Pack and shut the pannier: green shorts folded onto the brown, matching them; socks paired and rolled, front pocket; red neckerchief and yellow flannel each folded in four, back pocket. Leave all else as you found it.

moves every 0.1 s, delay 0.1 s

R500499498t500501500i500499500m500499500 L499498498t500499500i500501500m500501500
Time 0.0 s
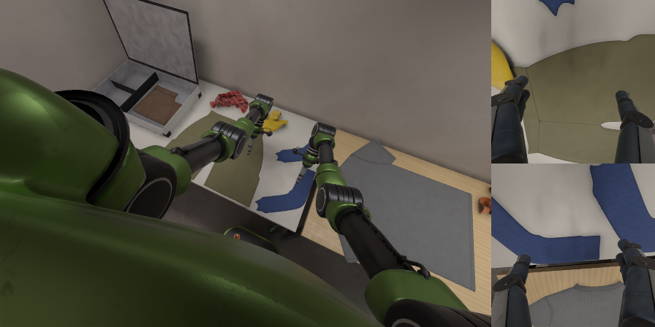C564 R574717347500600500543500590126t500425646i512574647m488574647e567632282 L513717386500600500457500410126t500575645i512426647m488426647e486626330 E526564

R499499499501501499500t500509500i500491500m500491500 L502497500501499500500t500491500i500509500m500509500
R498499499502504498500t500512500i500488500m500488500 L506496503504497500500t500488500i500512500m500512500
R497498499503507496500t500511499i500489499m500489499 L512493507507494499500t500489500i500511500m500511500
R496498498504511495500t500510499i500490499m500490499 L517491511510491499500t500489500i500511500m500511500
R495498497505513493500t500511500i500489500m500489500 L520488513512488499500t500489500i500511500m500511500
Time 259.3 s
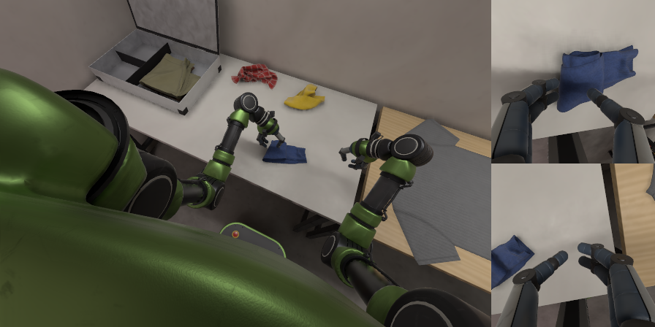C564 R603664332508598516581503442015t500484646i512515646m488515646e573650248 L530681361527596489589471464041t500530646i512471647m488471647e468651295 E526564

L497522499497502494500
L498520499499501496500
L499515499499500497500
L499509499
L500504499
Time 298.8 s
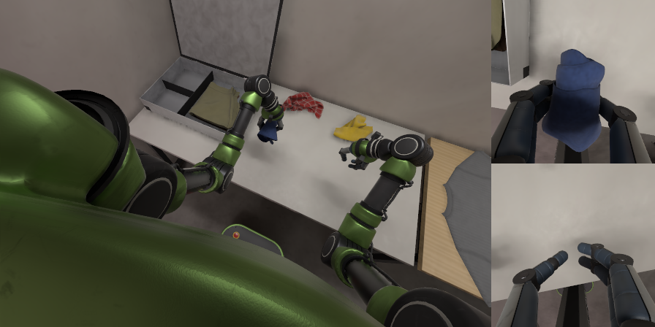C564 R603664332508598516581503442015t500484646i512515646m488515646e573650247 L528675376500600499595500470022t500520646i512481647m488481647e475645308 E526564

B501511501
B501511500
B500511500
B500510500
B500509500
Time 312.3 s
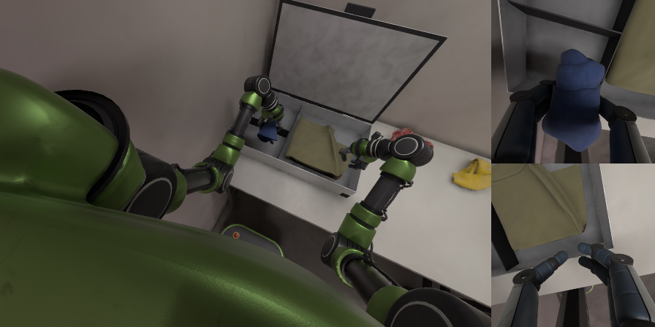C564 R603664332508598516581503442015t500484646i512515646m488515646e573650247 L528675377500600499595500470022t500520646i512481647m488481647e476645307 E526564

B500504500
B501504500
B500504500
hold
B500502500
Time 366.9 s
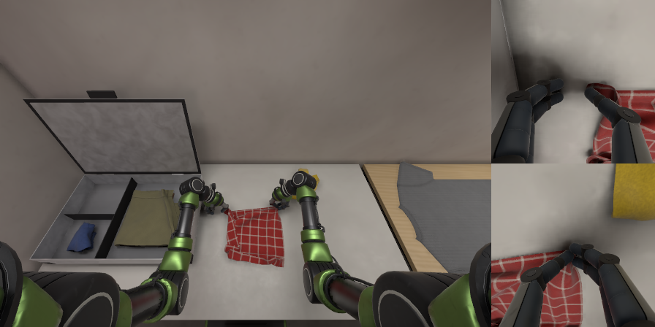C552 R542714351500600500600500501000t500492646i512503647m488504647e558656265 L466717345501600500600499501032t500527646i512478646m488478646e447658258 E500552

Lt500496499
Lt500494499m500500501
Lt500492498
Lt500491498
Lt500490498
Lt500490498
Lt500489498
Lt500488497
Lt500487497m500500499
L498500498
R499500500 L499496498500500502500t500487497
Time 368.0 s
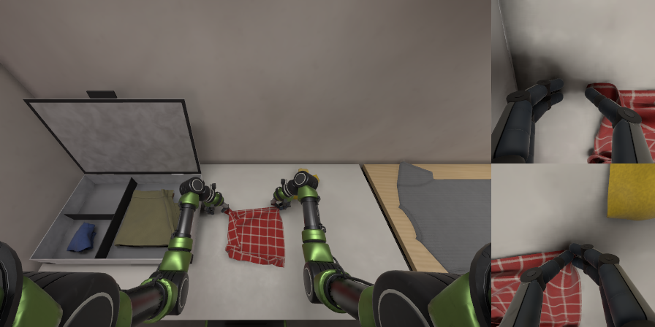C552 R544714351499600500600501502000t500492646i512503647m488504647e558656265 L466717345502600500600498501031t500526646i512478646m488478647e447658258 E500552

R498500500501500499500 L500491497
R497499500 L504484496500500502500t500496499
R497499499 L508478495501500502500t500506501
L511476493502500501500t500508502m500500501
L514476492503500501500
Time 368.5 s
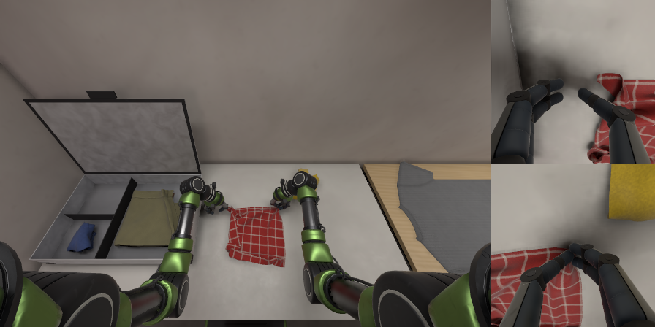C552 R543714351500600500600500502000t500493646i512503647m488504647e558656264 L467713344499600500600501502022t500517644i512478646m488478646e447658257 E500552

L515478491503500500500
L515482491
R499499500 L513486492502500500500
L510491493
hold
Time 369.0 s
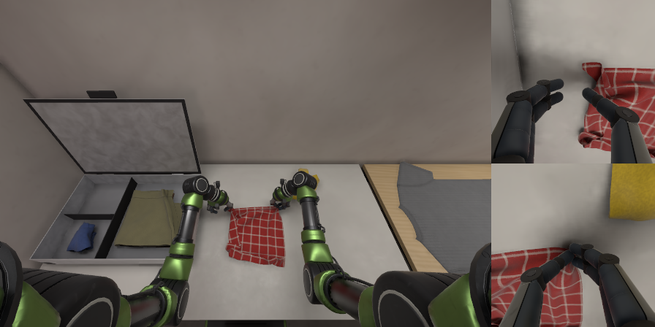C552 R543714351500600500600500502000t500493646i512503647m488504647e558656264 L472704341499600504600501502028t500523645i512478646m488478647e448658253 E500552

hold
R500500499
L500499499
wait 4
R500499498
hold
hold
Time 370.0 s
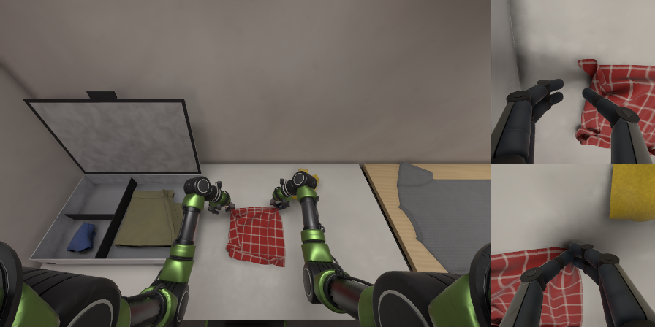C552 R543714351500600500600500502000t500493646i512503647m488504647e558656264 L474703340499600505600501502028t500523645i512478646m488478647e448658252 E500552

hold
L505500500
L510500501
L516501503499500500500
L520502504
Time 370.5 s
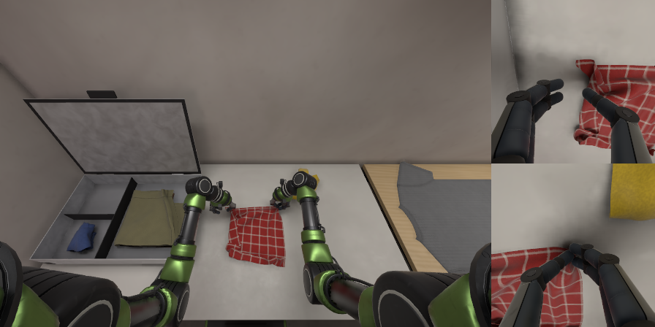C552 R543714351500600500600500502000t500493646i512503647m488504647e558656264 L476703341498600504600501502028t500523645i512478646m488478647e448658253 E500552

L524503504498500499500
L526505504
L527506504498500499500
L526508504498500499500
L526509503
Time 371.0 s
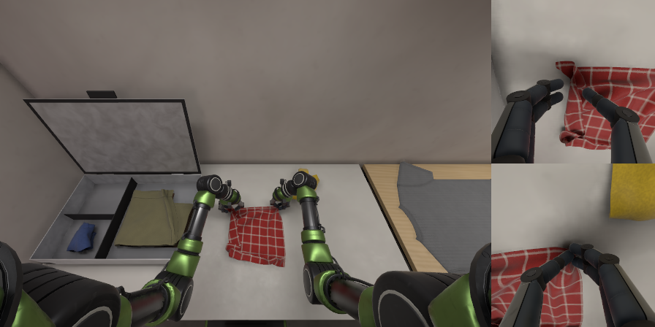C552 R543714351500600500600500502000t500493646i512503647m488504647e558656264 L485705342499600502600501502028t500523645i512478646m488478647e450658256 E500552

L525510503499500499500
L525513501
L524515502
L517518500
L508519499
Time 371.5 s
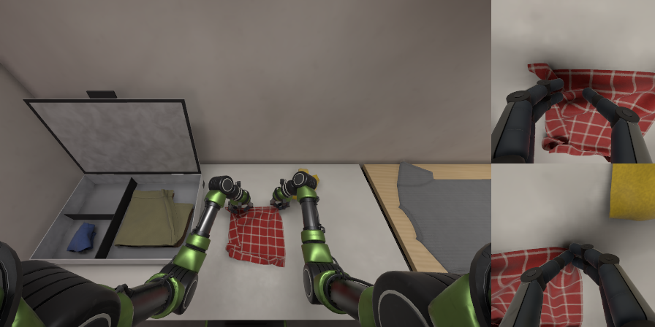C552 R543714351500600500600500502000t500493646i512503647m488504647e558656264 L496711344500600500600500501028t500523645i512478646m488478647e452657261 E500552

L494516497
R499499499 L484511495
L476505493
L473502492
L472500492
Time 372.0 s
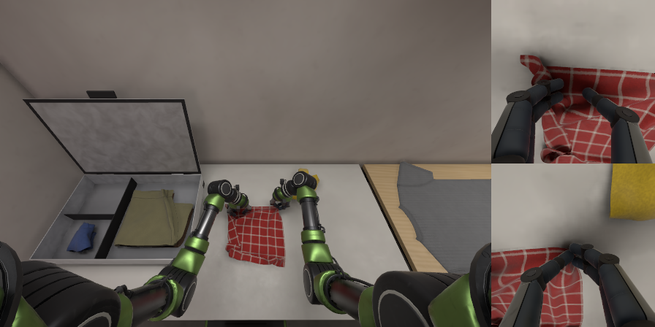C552 R543714351500600500600500502000t500493646i512503647m488504647e558656264 L492716342500600500600500501028t500523645i512478646m488478647e451657259 E500552

L471500491
L470500489
L468499489
L469499488
L470498489
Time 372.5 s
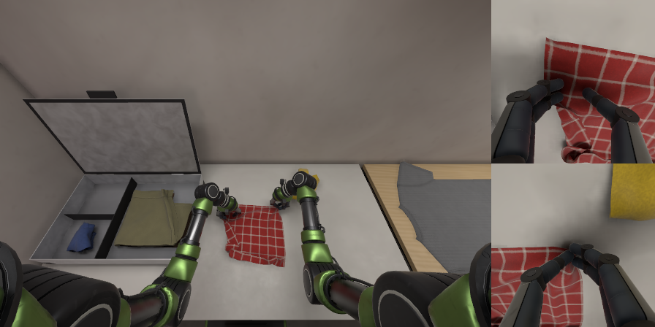C552 R543714351500600500600500502000t500493646i512503647m488504647e558656264 L480716339500600501600500502028t500523645i512478646m488478647e449658253 E500552

L476498491
L483496494
L490490497501500500500
L493483499503500500500
L496476500
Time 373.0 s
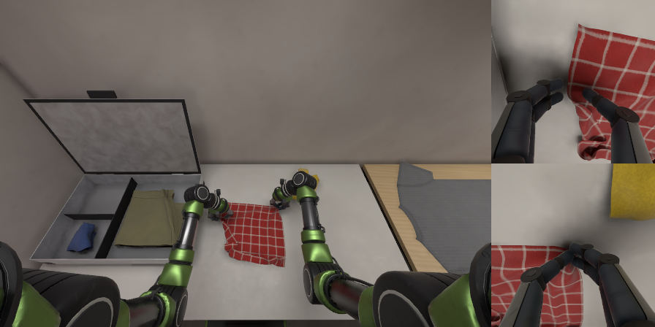C552 R543714351500600500600500502000t500493646i512503647m488504647e558656264 L472714336500600501600500502028t500523645i512478646m488478647e447659249 E500552

L497474501503500500500
L499476502503500500500
L499481502
L500488501
hold
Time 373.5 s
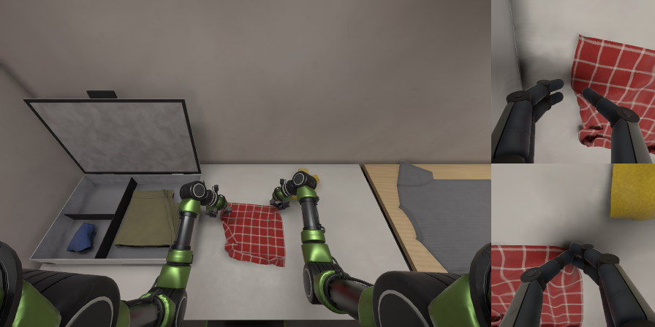C552 R543714351500600500600500502000t500493646i512503647m488504647e558656264 L471705337500600505600499501028t500523645i512478646m488478647e447659248 E500552

hold
L500499499
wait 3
L502500506500501500500
R499500500 L504500513499501500500
R499500500500501500500 L506501522498502501500
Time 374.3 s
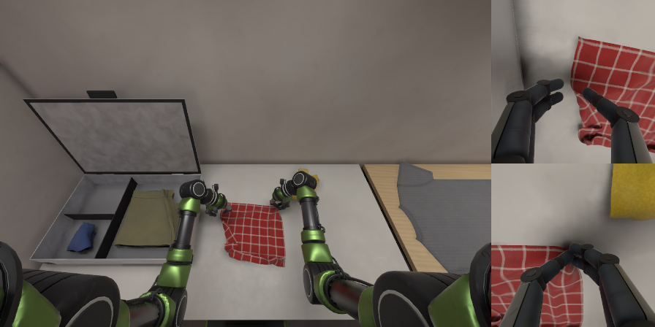C552 R543714351500600500600500502000t500493646i512503647m488504647e558656264 L471704338500600505600500501028t500523645i512478646m488478647e447659249 E500552

R498500501 L508503528498502501500
R497499501 L509505531498503501500
R496499501500501500500 L509507530498503500500
R496499501 L508510526497503500500
R496499501500502500500 L506513522
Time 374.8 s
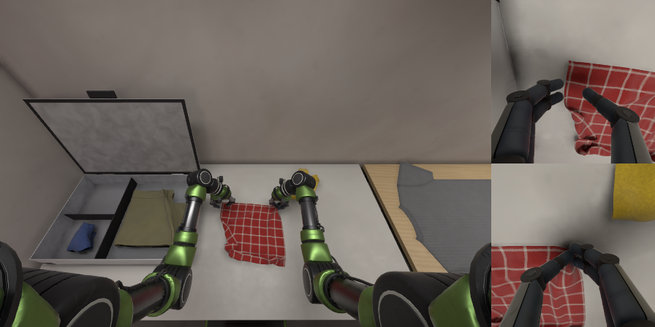C552 R541714351500600500600500500000t500493646i512503647m488504647e558656264 L474706349500600502600500497028t500523645i512478646m488478647e448657261 E500552

R496499501 L505518517499502500500
R496500501500502500500 L504521513500502500500
L503520508
R497500500 L502516504
L501510502
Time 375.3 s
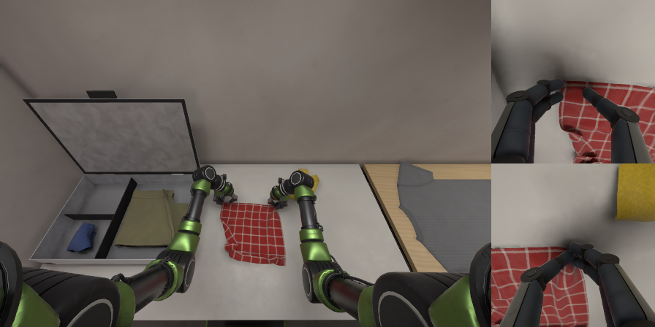C552 R540715352500600500600500498000t500493646i512503647m488504647e557656265 L476715356499600500600500495028t500523645i512478646m488478647e450654271 E500552

hold
hold
hold
hold
hold
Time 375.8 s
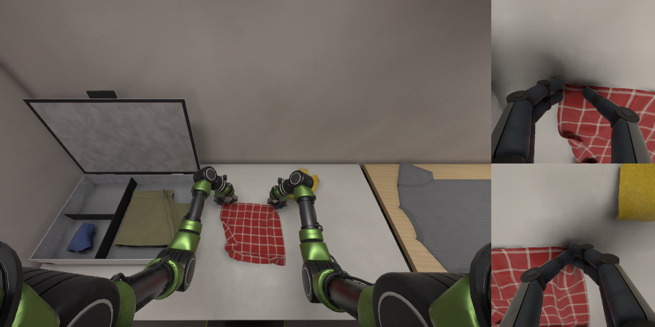C552 R540714352500600500600500498000t500493646i512503647m488504647e557656265 L476716356500600500600500495028t500523645i512478646m488478647e450654271 E500552

L500500499
L500501499
R500499499 L500502499
hold
L500501499
hold
L500501499
Lt500501500
Lm500500499
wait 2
Lt500498500i500503500m500503500
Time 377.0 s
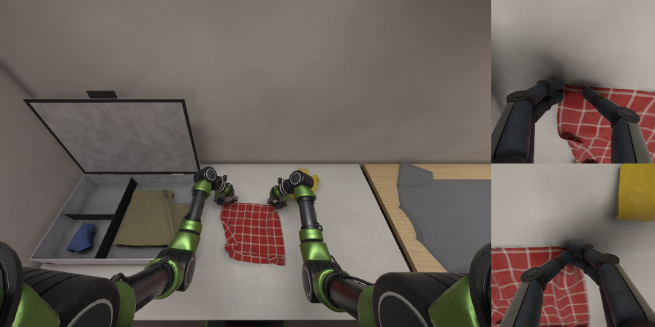C552 R540714352500600500600500498000t500493646i512503647m488504647e557656265 L476717357500600500600500495027t500522645i512478646m488478646e450654272 E500552

L499501499t500496500i500504500
Li500504500m500504500
Lt500496500i500504500m500504500
Lt500497500i500504500m500504500
Lt500497501i500504501m500504501
Lt500497501i500504501m500504501
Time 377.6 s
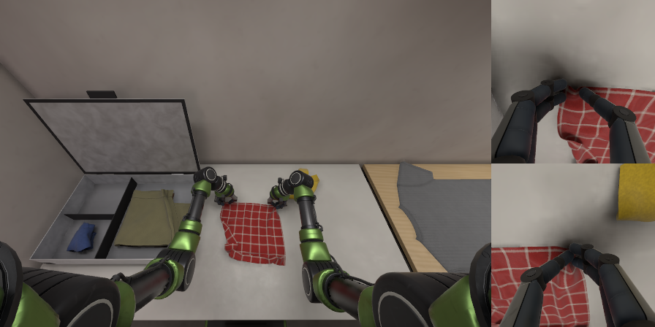C552 R540714352500600500600500498000t500493646i512503647m488504647e557656265 L476717357500600500600500495016t500517645i512484646m488484646e450654272 E500552

Lt500496500i500505500m500504500
Lt500495500i500506499m500505500
Lt500495500i500506499m500505500
Li500505500m500505500
Lt500496500i500505500m500505500
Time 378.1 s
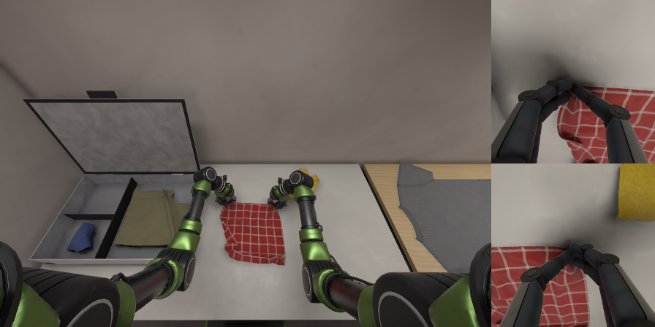C552 R540714352500600500600500498000t500493646i512503647m488504647e557656265 L476717357500600500600500495004t500511645i512490646m488489647e450654272 E500552

Lt500496500i500505500m500505500
Lt500496500i500505500m500505500
Lt500498500i500505500m500505500
L500501498t500499500i500502500m500503500
Lt500495498i500504498m500504498
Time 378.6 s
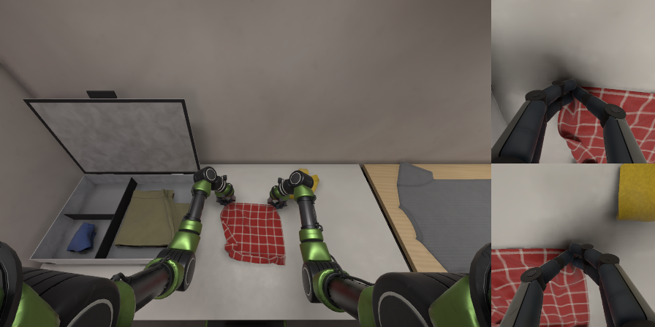C552 R540714352500600500600500498000t500493646i512503647m488504647e557656265 L476717357500600500600500495000t500508646i512497647m488495647e450654272 E500552

Lt500490496i500507497m500507497
Lt500487494i500508495m500510495
Li500507496
Lt500489495
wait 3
R500492501502500500500 L499493499501500500500
R500485504503500500500 L499485500503500500500
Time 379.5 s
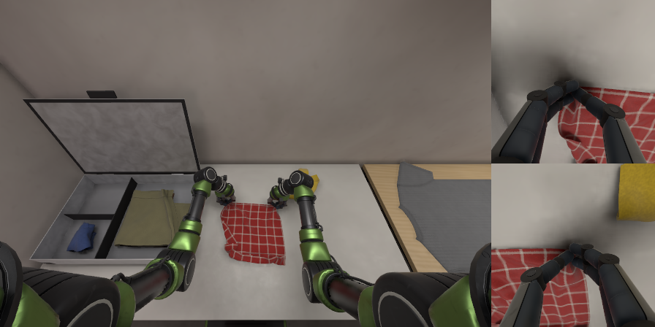C552 R540714352500600500600500498000t500493646i512503647m488504647e557656265 L476716356500600500600500495000t500506645i512500646m488496647e450654271 E500552

R500474507506500500500 L499472501506499500500
R500466509507499500500 L500462502508498500500
R500458510509499500500 L500455503509498499500
R501454511510499500500 L500451504510497499500
R501451512511499500500 L500449505510497499500
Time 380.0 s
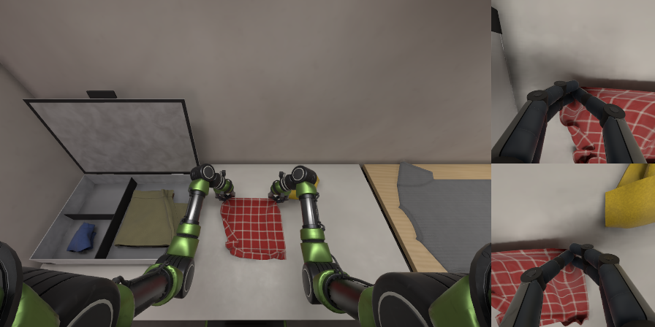C552 R540702356500600509600500499000t500493646i512503647m488504647e557656264 L476704358500600509600500496000t500506645i512500646m488496647e449655268 E500552

R501451512511499500500 L499448504510497500500
R500450512511498500500 L500448505511498500500
R500450511511499500500 L500448505511498500500
R500450510512499500500 L500448506512498500500
R500450509512500500500 L500448506512499500500
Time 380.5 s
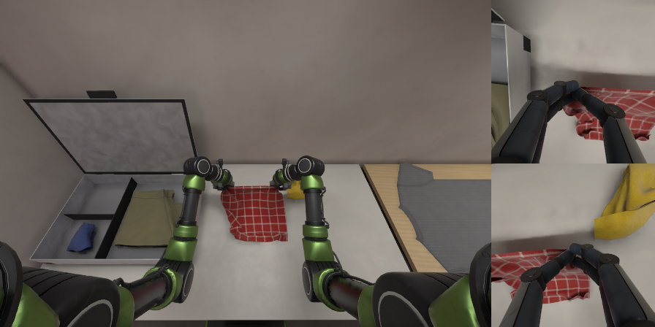C552 R540680362500596526600500501000t500493646i512503647m488504647e557656266 L476681361500597526600500501000t500506645i512499646m488496647e449656265 E500552

R500450509513500500500 L500448506513500500500
R500449509513500500500 L500448507513500500500
R500449509514500500500 L499449507514500500500
R500449509514500500500 L499449508514500500500
R500449508514500500500 L499449508514500500500
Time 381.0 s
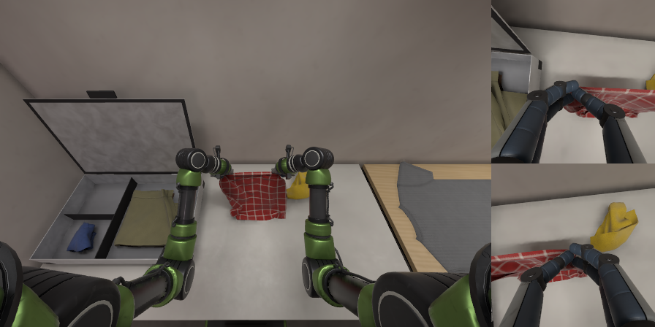C552 R540659366499590544600500501000t500493646i512503647m488504647e557655269 L476659365500590544600500501000t500506645i512499646m488496647e450655267 E500552

R500449507513500500500 L500449509513500500500
R500452506513500500500 L500453508512500500500
R500457505511500500500 L500458507511500500500
R500466504509500500500 L500467506509500500500
R500474503507500500500 L500475504507500500500
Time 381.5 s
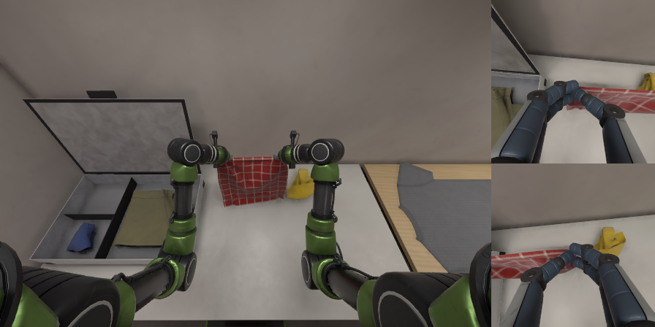C552 R540642369499582558600500501000t500493646i512503647m488504647e557654272 L476642368500582557600500501000t500506645i512499646m488496647e450654272 E500552

R500485501 L500485502
R500492500
L499497500501500500500
hold
hold
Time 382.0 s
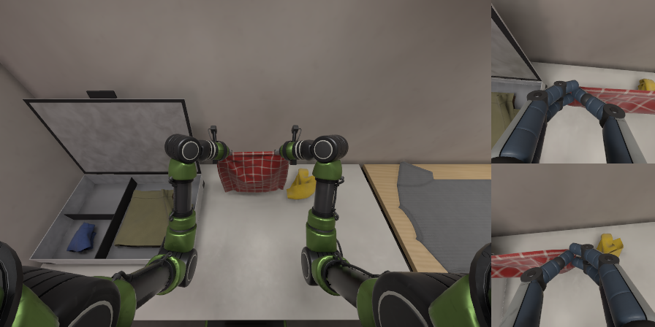C552 R540637370499579561600500501000t500493646i512503647m488504647e557653275 L476637369499579561600500501000t500506645i512499646m488496647e451653274 E500552

hold
hold
L500499498
hold
hold
